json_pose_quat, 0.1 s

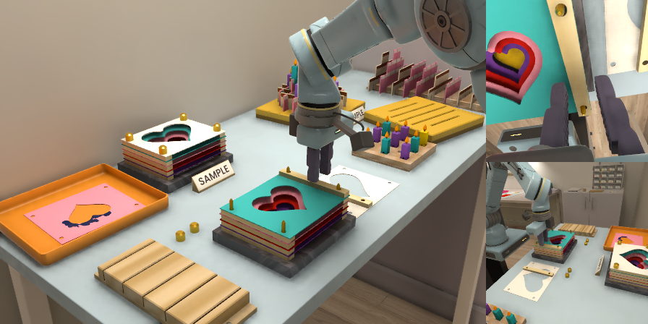R 578 -180 889, 0 0 -100, -1 -100 0, 24. Base. Camera 172 467 1264, 59 -69 -42, -76 -65 -2
{"arm": {"position": [0.578, -0.180, 0.889], "rotation": [0.000, -1.000, 0.007, 0.000], "gripper": 0.024}, "base": [0.000, 0.000, 0.000]}

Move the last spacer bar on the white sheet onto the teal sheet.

{"arm": {"position": [0.578, -0.205, 0.913]}}
